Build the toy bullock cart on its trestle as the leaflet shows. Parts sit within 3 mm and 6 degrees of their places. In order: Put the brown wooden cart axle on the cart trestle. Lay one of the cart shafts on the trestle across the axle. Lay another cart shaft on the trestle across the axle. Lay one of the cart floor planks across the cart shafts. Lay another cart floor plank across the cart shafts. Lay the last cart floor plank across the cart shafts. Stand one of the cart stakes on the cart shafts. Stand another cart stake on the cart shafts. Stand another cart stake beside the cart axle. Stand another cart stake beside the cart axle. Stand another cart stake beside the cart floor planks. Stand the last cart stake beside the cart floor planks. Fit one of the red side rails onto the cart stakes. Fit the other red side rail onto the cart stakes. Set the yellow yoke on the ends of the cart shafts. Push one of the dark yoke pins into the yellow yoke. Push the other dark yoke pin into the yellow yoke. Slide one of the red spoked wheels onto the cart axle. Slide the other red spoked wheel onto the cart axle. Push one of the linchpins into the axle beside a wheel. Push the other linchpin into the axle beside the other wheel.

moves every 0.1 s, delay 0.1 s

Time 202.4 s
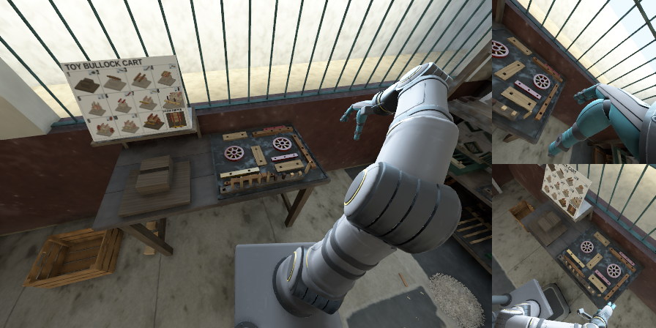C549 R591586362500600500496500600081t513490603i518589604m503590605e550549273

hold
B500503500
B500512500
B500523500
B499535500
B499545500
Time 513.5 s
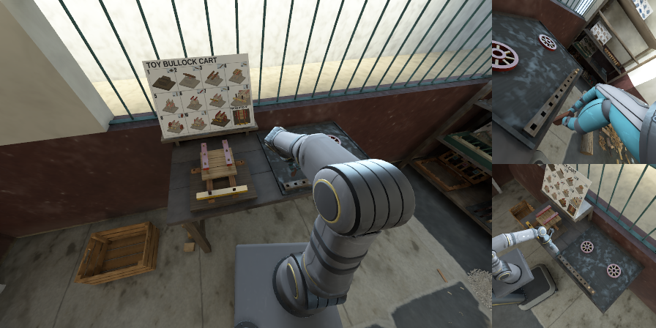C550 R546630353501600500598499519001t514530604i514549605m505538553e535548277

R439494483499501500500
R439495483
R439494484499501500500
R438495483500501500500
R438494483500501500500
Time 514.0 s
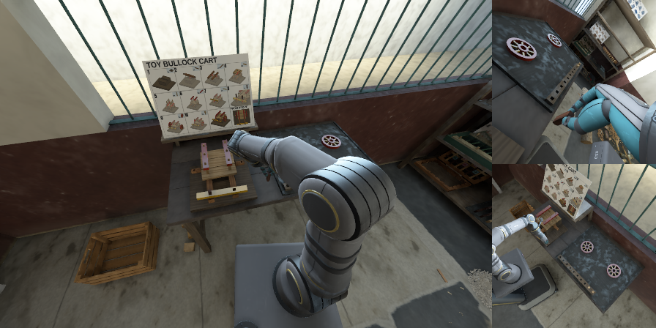C550 R518627345502600500598498517001t514530604i514549605m505538553e531548277

R440495483500501500500
R443495484499501500500t500513496
R448496486
R459501489
R472506492
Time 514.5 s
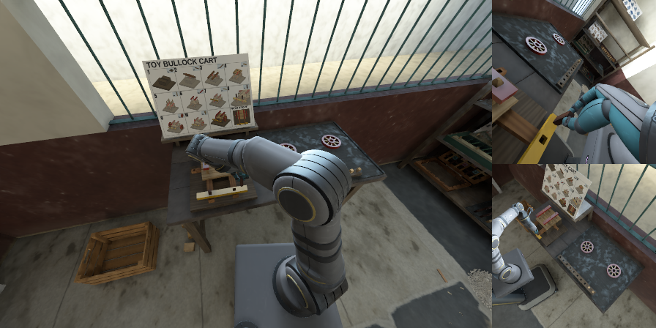C550 R494625338503600500599497516001t514530604i514549605m505538553e523552282

R486506496
hold
hold
hold
hold
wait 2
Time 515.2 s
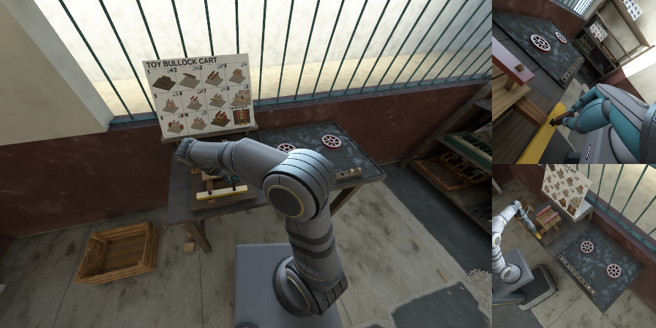C550 R487627336502600500599498516001t513530604i514549605m505538553e519553285

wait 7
R502500501
hold
hold
hold
R501500500
R501501500500499500500
R501502501500498501500
R501503501
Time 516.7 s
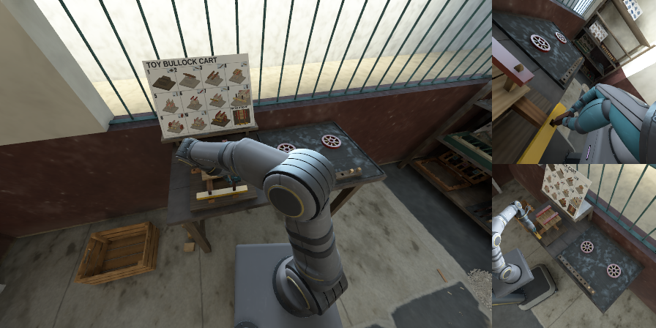C550 R487627336502600500599498516001t513530604i514549605m505538553e519553285

R501506501
R501508501500499500500
R501510501
R501509502
R501506503
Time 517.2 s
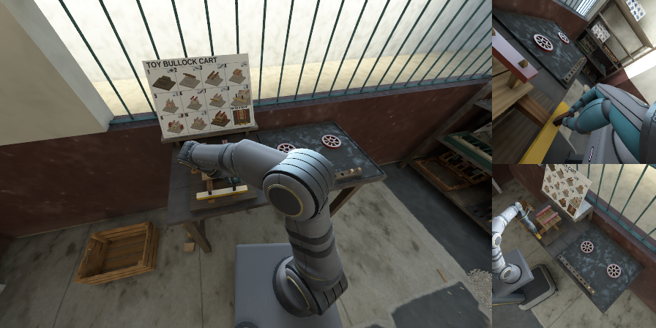C550 R487630336502600500598498518001t513530604i514549605m505538553e519554285

R501504503
R501504502
R501506501
hold
hold
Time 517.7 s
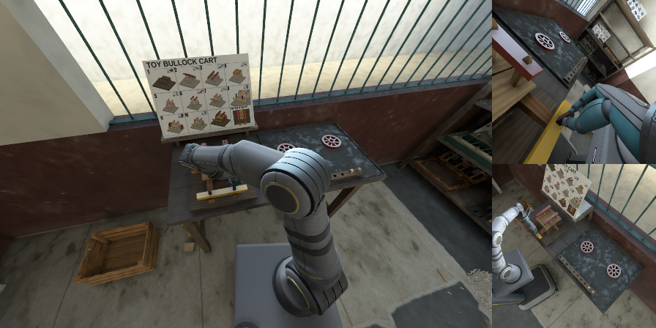C550 R487633337502600500598498519001t513530604i514549605m505538553e518554287

hold
R501505500502501499500
R500510499504502498500t503513495
R500510499
R501507500e499502505
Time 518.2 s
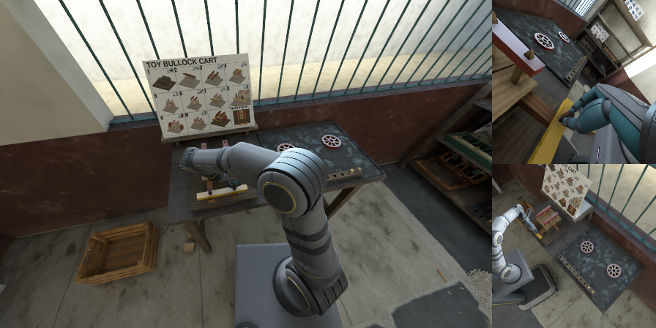C550 R487636337503600502598496517001t513530604i514549605m505538553e518555287

hold
R501501501
hold
hold
Rt501507498i501493498
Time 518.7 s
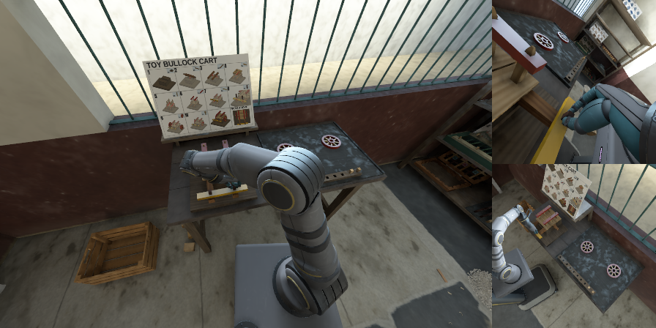C550 R487637337504600503599496517001t514530604i514549605m505538553e517556288

Rt501500500i500499500
Rt500499500i500501500
Rt500498500i500501500
Rt500498500i500502500
R501499500t500497500i500503500
R501491500t500492500i500509500m500499503
R501484500t499489500i499512500m500498504
R501485500t499490500m500499507
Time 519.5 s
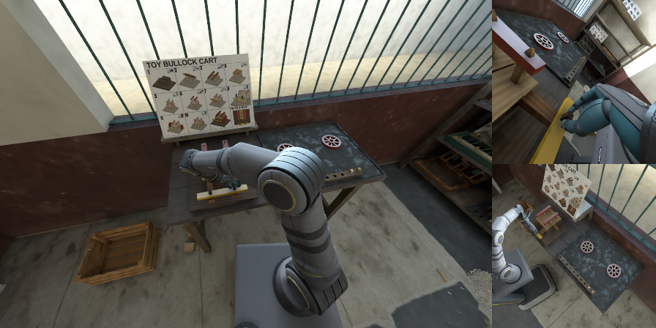C550 R487636337504600503598496517011t514523604i514556606m505537554e518555288

Rm500499506
Rm500500505
hold
Rm500501502
hold
Rt500497500i500504500m500500504
Rt500489501i502512501m499501517
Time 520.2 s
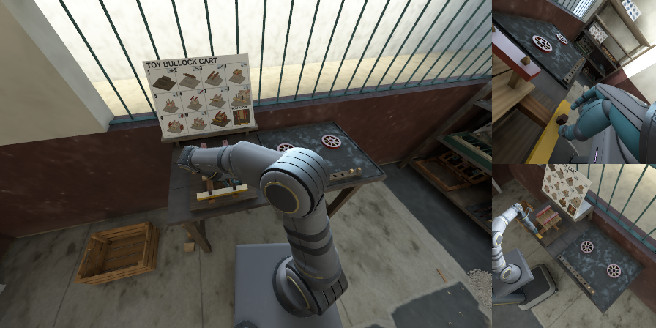C550 R487633337504600503599496517022t513515604i513564606m505536562e518555287

Rt500481500i504517500m498519535
Rt500478499i505521498m498546539
Rt500483498m499546527
Rm500537509
Rm500519500
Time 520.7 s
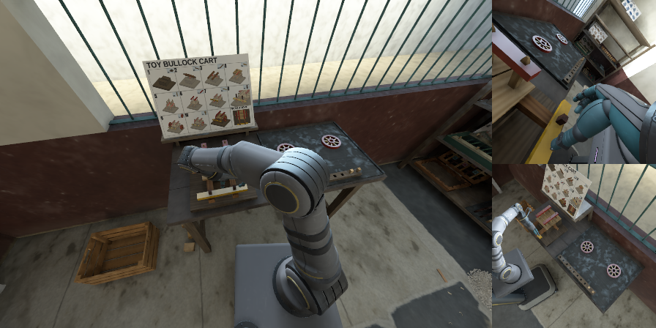C550 R487633337504600503599496517073t512493604i517586605m503571605e518555287

hold
Rm500504500
hold
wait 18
R508494509500497500500
R517490519500493500500
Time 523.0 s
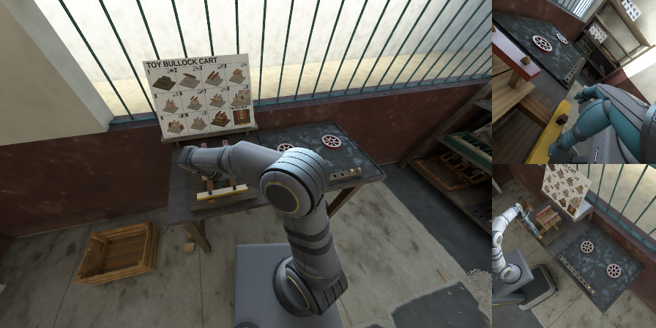C550 R487633337504600503599496517081t512490603i518589604m503590605e518555287

R528489531500489500500
R535491538500486499500
R540493543500484499500
R542494546500482500500
R543495547500481500500
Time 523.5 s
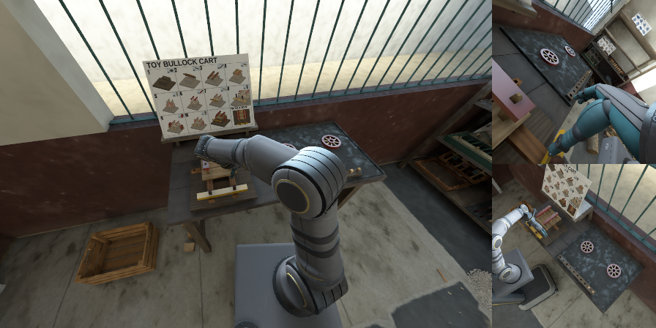C550 R497629348504600503595496530081t512490603i518589604m503590605e523553286

R543497546500479500500
R542500546500479499500
R542503545501478500500
R541506545501478500500
R540509544501478500500
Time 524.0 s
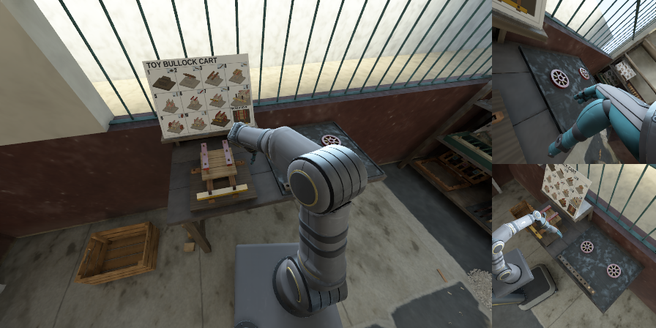C550 R515628369503600503581496558081t512490603i518589604m503590605e530552287

R539513543500478500500
R539516543500478500500
R539520542501478500500
R538522542501478500500
R538524542501479500500
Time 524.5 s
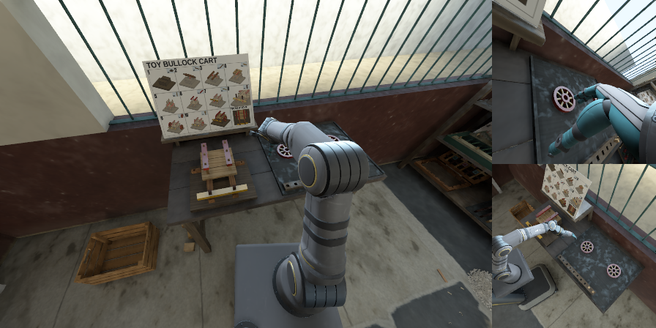C550 R534634390502600504555496584081t512490603i518589604m503590605e536556295

R538526543501479500500
R538527543501480500500
R537528543501481500500
R531529541501483500500
R524531537501485500500
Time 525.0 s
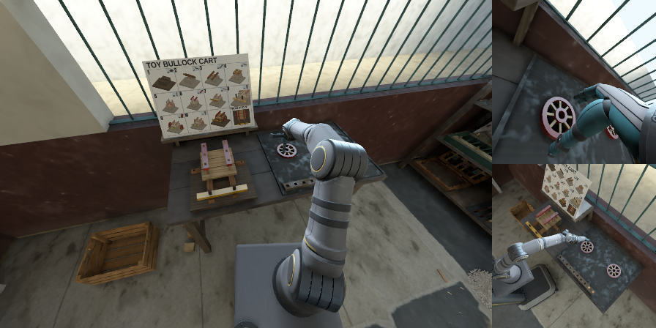C550 R551646409502600504525496597081t512490603i518589604m503590605e550569309

R514530530501489501500
R506526522501492501500
R501517512
R499508505501498500500
hold
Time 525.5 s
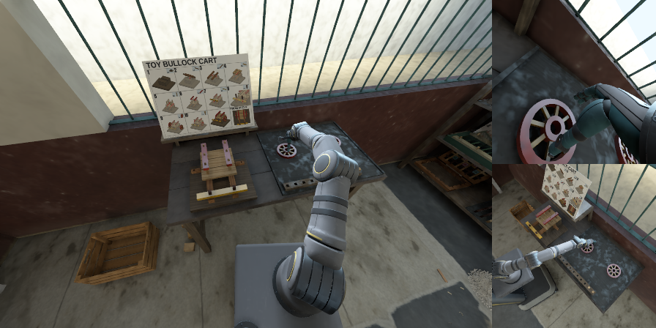C550 R557658421501600504509496600081t512490603i518589604m503590605e558587318

hold
hold
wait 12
R500504499
R500509499
R500513499
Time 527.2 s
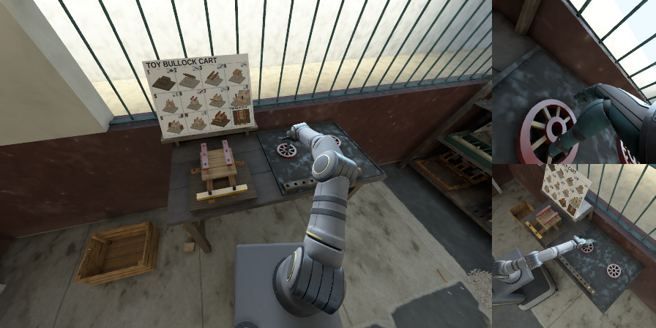C550 R557659421501600505508495599081t512490603i518589604m503590605e558588318

R500514499e504508502
R501514499500500501500e505509502
R501513499
hold
R500504500
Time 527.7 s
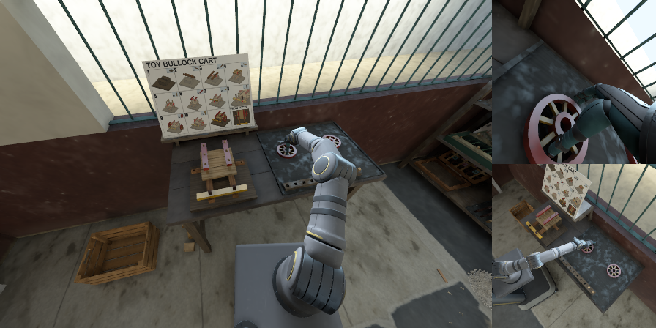C550 R557664421501600505508495600081t512490603i518589604m503590605e559591319

hold
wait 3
Rt500503501i500499501m500499500
Rt500509501i500491501m500495500
Rt500504501
Rt500505501m500495500
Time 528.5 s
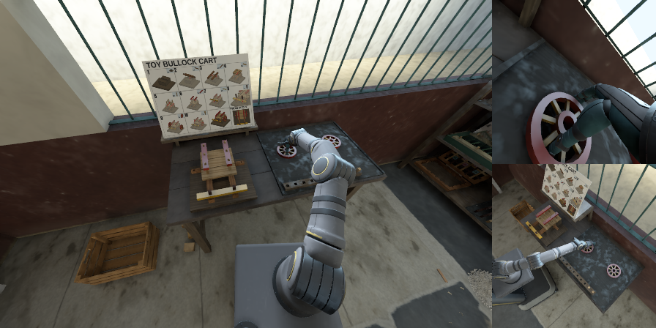C550 R557666421500600505508495600081t512492604i518587605m503589605e559591319

Rt500505500i500501500m500495500
Rt500505500i500501500m500495500
Rt500499500m500495500
Rm500495500
Rm500495500
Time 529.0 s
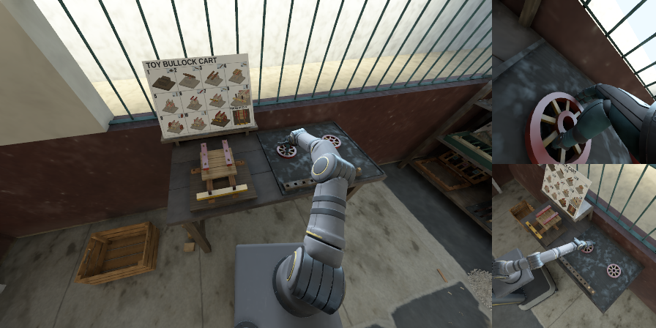C550 R557666421500600505508495600072t512498604i518583605m503581605e559591319

Rm500495500
Rt500505501i500496501m500499500
Rt501512502i500492501m500499500
Rt501517502i500490501m500497500
Rm500496500
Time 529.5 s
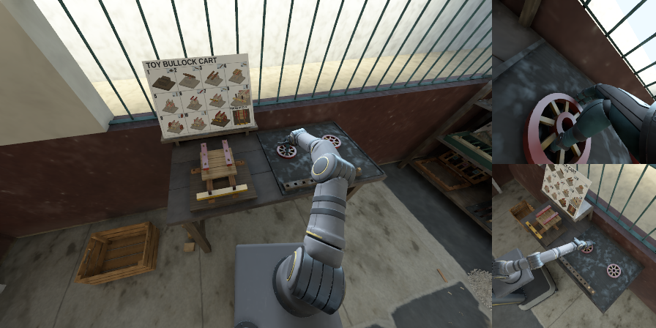C550 R557666421500600505508495600072t512495605i518580605m503578605e559591319

Rt500514501i500491501m500495500
Rt500513501
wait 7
R500496500
R500491500
R500486500
R501484499
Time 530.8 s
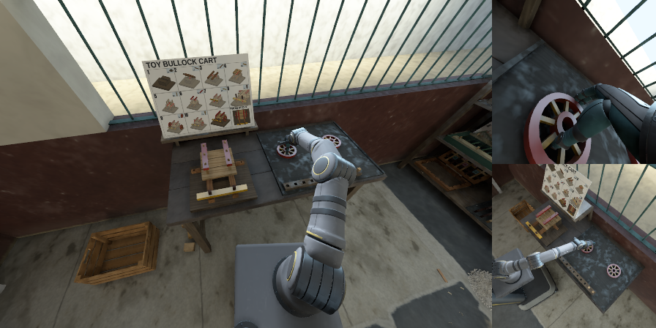C550 R557664421500600505509495599069t512498605i518580606m503578605e559591319

R501487499
hold
hold
hold
R499498499
R496492492497500502500
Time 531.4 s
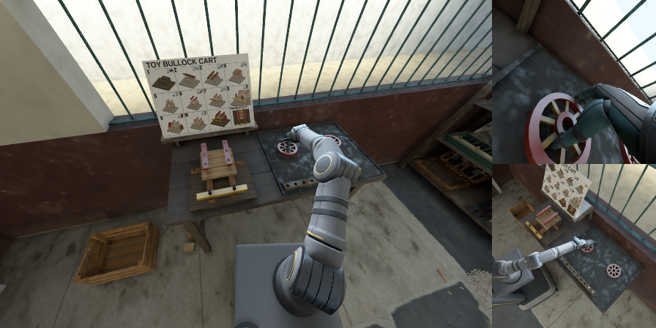C550 R557660421500600505508495599069t512498605i518580606m503578605e559588318

R492485483493501505500
R487480471489502509500
R483479463486503512500
R480480458484503514500
R478481457483503515500
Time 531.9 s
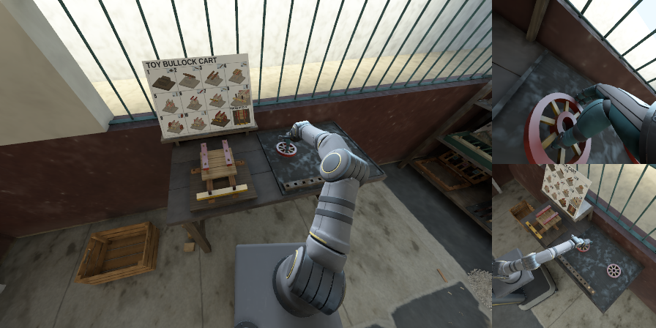C550 R553654412491599495511506599069t512498605i518580606m503578605e561581314

R477482458483503515500
R476483459483502516500
R475485461484502516500
R475486463485503517500
R474487466486503518500e512495488
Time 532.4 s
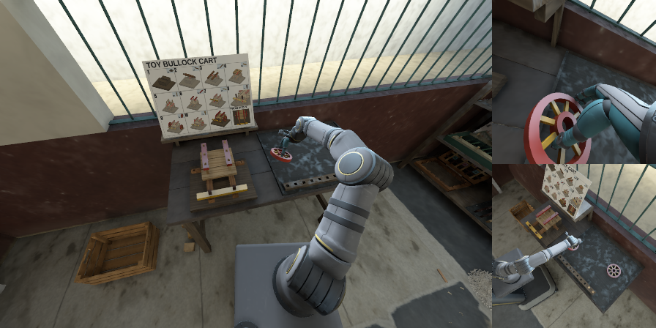C550 R542647393468591472510533594069t512498605i518580606m503578605e565573306

R474488469486503519500e513499490
R473490473487504519500e513502492
R473492477488504520500
R474494481490505520500
R475495484491505520500
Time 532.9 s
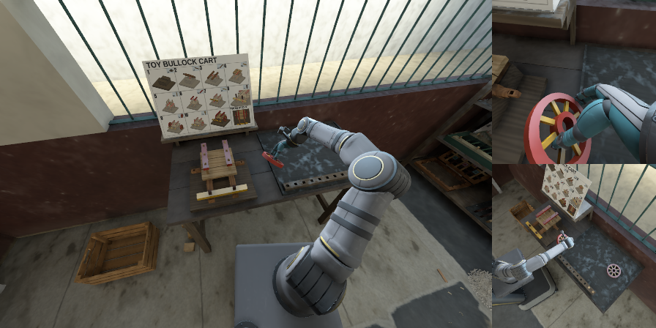C550 R530642380446574459504551586069t512498605i518580606m503578605e570572302

R476497489492505520500
R477500494494506521500
R480503500495507521500
R482505504497508521500
R484508508498509521500
